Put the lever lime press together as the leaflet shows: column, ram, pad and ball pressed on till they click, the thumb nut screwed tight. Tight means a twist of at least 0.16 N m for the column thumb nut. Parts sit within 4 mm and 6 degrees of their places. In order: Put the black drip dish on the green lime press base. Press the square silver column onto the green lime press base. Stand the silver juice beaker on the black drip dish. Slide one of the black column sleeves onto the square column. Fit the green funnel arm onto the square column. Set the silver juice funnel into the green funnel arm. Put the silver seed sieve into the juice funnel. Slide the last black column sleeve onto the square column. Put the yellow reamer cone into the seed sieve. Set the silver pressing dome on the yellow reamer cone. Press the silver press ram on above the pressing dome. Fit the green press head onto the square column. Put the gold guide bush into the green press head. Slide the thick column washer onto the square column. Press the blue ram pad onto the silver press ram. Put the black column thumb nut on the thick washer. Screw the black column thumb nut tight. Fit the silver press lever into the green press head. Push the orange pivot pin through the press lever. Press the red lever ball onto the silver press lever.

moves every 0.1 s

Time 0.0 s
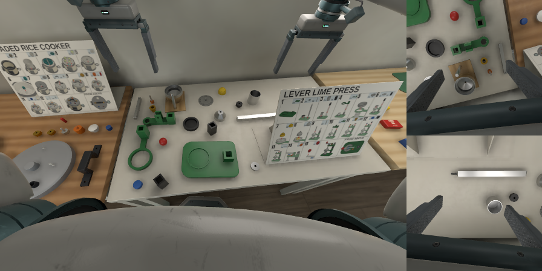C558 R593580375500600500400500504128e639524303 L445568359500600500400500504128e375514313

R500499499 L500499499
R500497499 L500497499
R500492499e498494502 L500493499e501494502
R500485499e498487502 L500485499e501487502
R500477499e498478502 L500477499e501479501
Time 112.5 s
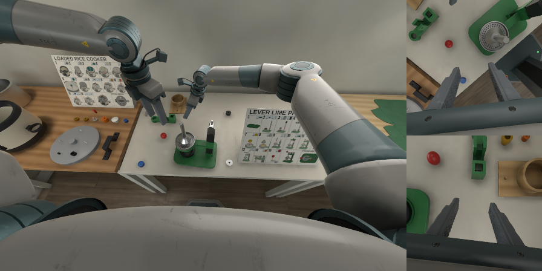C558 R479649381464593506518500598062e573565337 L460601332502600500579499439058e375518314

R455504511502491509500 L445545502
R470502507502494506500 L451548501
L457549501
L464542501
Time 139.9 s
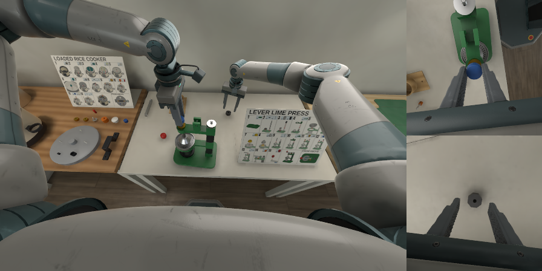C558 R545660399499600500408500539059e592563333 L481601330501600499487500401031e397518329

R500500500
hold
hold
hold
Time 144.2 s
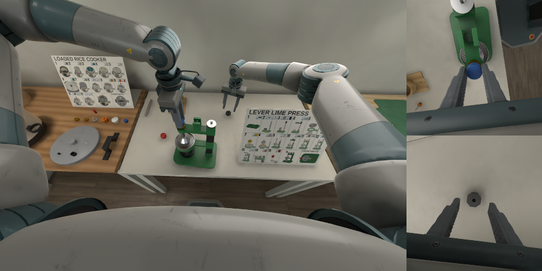C558 R545660400500600500408500539059e591564333 L481604329501600500487500401031e397519330

R500515498 L500506499
R501523498 L500507499
R500526498 L500506499
R500524498
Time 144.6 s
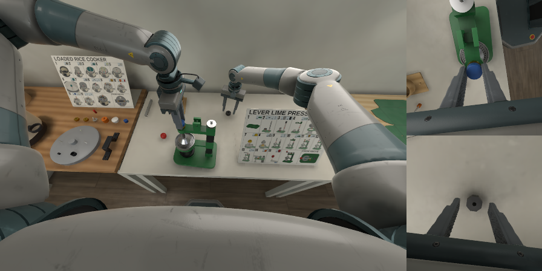C558 R545667400500600500408500539059e590567333 L481607330501600500487500401031e397521330

R500519498
R500513498
R501507499500500500500
L500499499
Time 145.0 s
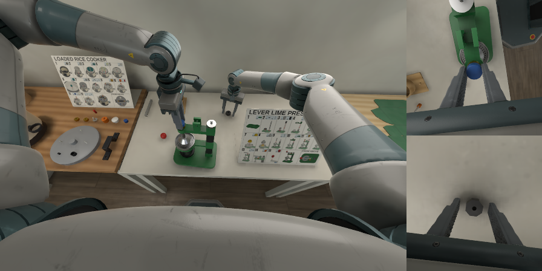C558 R545672400500600500408500539059e588571333 L481607330501600500487500401031e397521330

hold
R500499499
hold
R500498499500500500460 L500500499500500500514
R500498499500500500460
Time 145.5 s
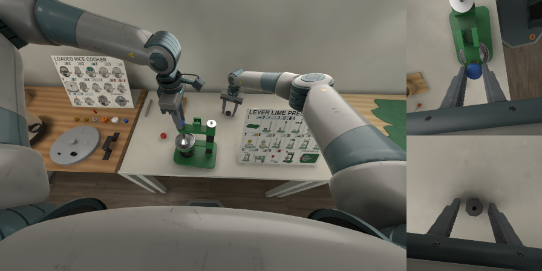C558 R545672400500600500408500539053e588571333 L481607330501600500487500401043e397521330

R500498499500500500460
R500499498500500500490
R500497498500500500490 L501498498
R500487497500500500490 L500488498
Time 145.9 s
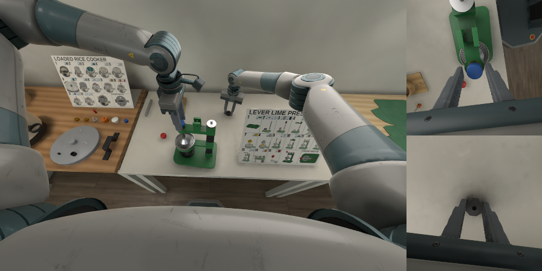C558 R545671399500600500408500539032e588571333 L481607330501600500487500401045e397521330

R498475494 L499478500
R494460484 L489474511500505501500
R488450472 L478478522501511502500
R483445462e525460499 L466496534501518503500e477506489
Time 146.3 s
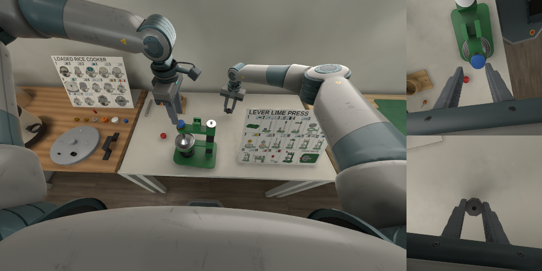C558 R543660395500600501408500539032e593564333 L477600334500600500480500402045e394518328

R480444456 L459513541501522504500
R479444453 L456527546501524505500
R479444451 L455534547502525505500
R479444451 L455536547503525505500
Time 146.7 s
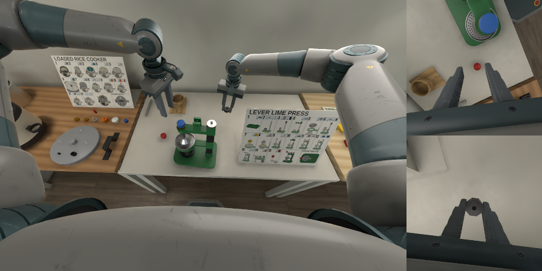C558 R536643381500600501408500539032e601551331 L464608348496600501456499410045e387524325

R479444451 L456538546503526504500
R479444450499499500500 L456538546504526504500e485524494
R478444450 L456539546504526504500
R478444450e499463497 L457539547504526504500
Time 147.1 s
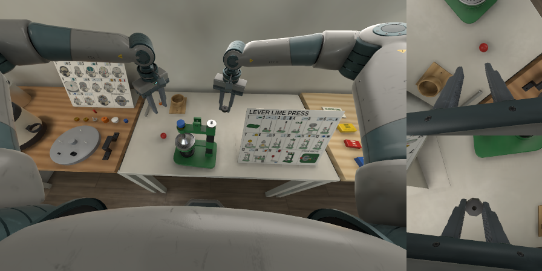C558 R530625366500600501407500538032e605540330 L450620363493600506433500426045e381532323

R478444451 L458539547504526504500
R479445450 L458540547505525503500
R479446450 L458540546505525503500
R478446449 L458540546505526502500
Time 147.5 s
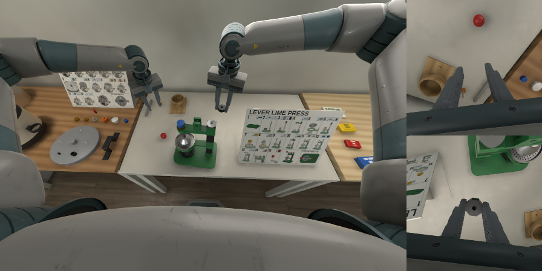C558 R523609351500600501407500538032e604528328 L437633378493599511416500447045e377539321

R478446449 L459540547505526502500
R477447448e485461495 L459540547506526502500
R477450448 L460541547506526502500
R478462450 L460540546506526502500
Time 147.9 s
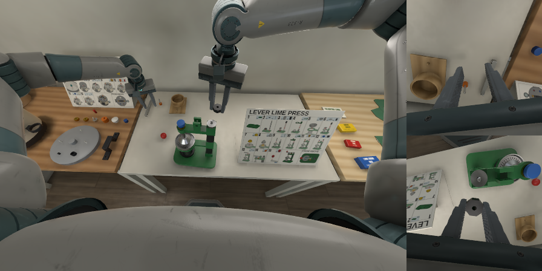C558 R516592336500600501407500538032e600516327 L424645393495598518404500472045e376547320

R480477454 L461539546506525501500e507526505
R486495467 L463537544506524501500
R493508481 L467534541506522501500
R498510492 L475527533505518501500
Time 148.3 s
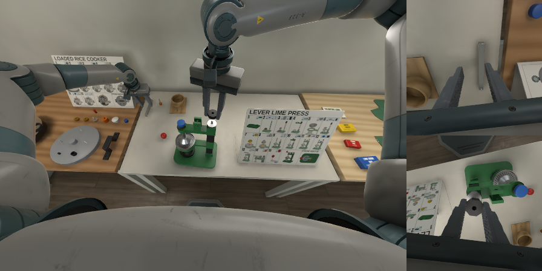C558 R511590326500600500407500538032e596511327 L414656405499597522400500495045e378555321

L482519524504513500500
R501502498 L491510514
hold
hold
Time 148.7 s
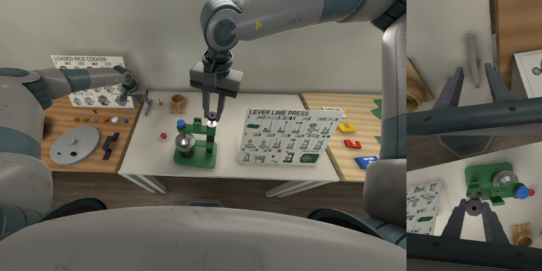C558 R511592326500600500407500538032e595512327 L409662411502597525400500506045e379560322

hold
R501500499
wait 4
R502500499 L502497499
hold
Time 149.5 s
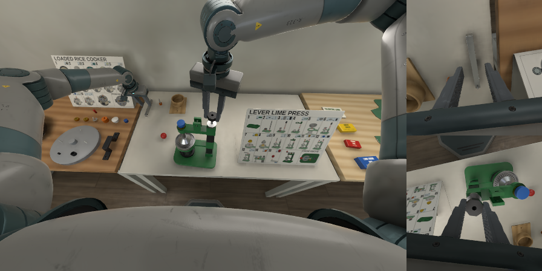C558 R511592326500600500407500538032e595512327 L409662411502597526400500506045e379560322

hold
hold
R501499498
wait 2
R501503499
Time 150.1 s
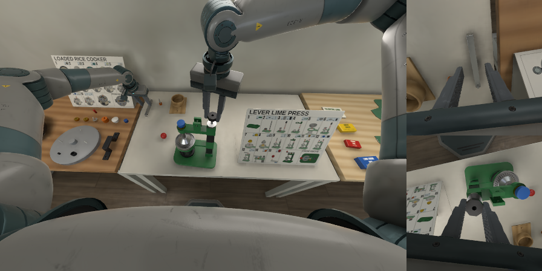C558 R511592326500600500407500538032e595512327 L409661411502597526400500506045e379560322

R501507499
R501511499
R501511499
R501511499
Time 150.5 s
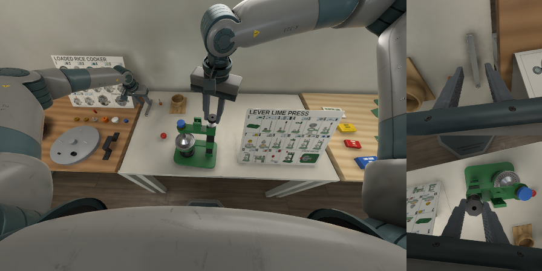C558 R511595326500600500407500538032e595514328 L409661411502597526400500506045e379560322

R501509498
R501506498
hold
R501502498
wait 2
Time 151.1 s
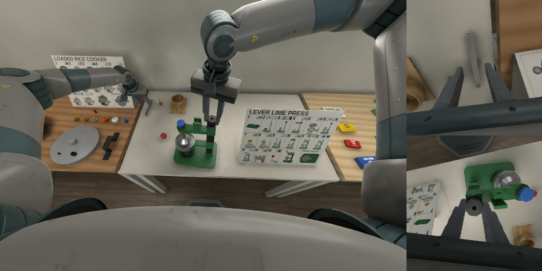C558 R511597326500600500407500538032e595515329 L409661411502597526400500506045e379560322

R501502498500523500500e498496499
R501502498500547500500
R501502498500566500500
R501502498500574500500e496486496
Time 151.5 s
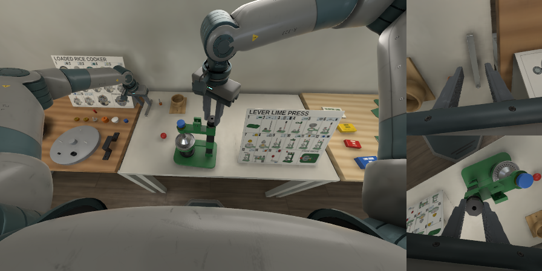C558 R511597326500600500421500561032e594513328 L409661411502597526400500506045e379560322

R501502498500577500500e496483495
R501502498500578500500
R501502498500578500500e494481494
R501502498500578500500
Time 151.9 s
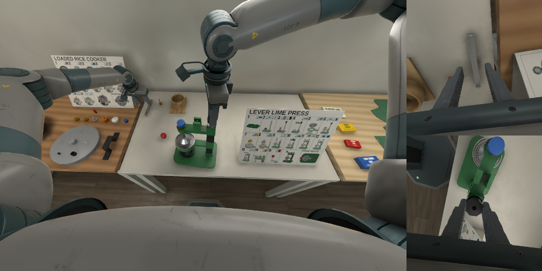C558 R511597326500600500501500600032e593507326 L409661412502597526400500506045e379560322

R501502498500578500500e493480493
R501502498500578500500
R501502498500578501500e491479492
R501502498500579501500
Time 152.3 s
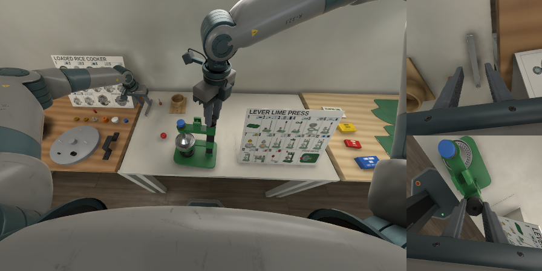C558 R511597326500600501575500567032e591500324 L409661412502597526400500506045e379560322

R501502498500579500500e488477491
R501502498500579500500
R501502498500578500500e485475489
R501502498500578501500
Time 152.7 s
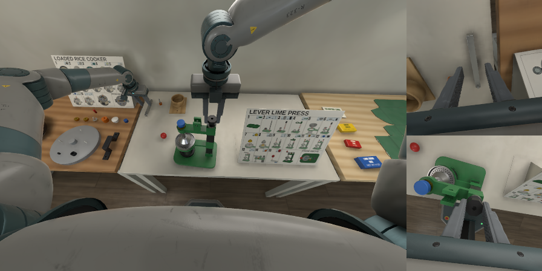C558 R511597326500600500599500489032e587492320 L409661412502597526400500506045e379560322

R501502498500578501500
R501502498500574500500e481475487
R501502498500555500500
R501502498500533500500
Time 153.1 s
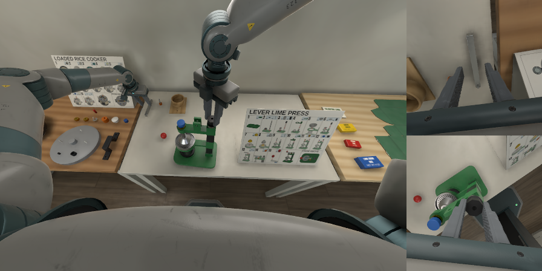C558 R511597326500600500563500422032e582483316 L409661412502597526400500506045e379560322

hold
hold
hold
hold
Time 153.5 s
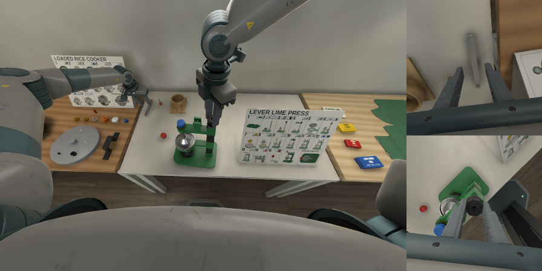C558 R511597326500600500553500415032e581482315 L409661412502597526400500506045e379560322

R501502498500500500511
hold
hold
hold
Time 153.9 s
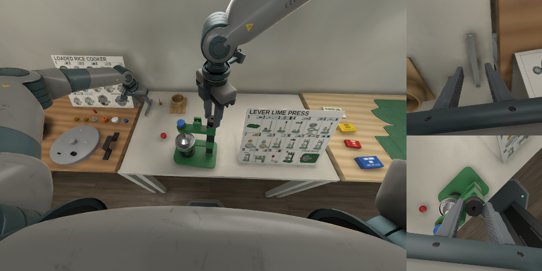C558 R511598326501600500553500415043e580482315 L409661411502597526400500506045e379559322

R501499499500497501500
R501499499500478501500
R501500499500457500500
R501500499500440500500
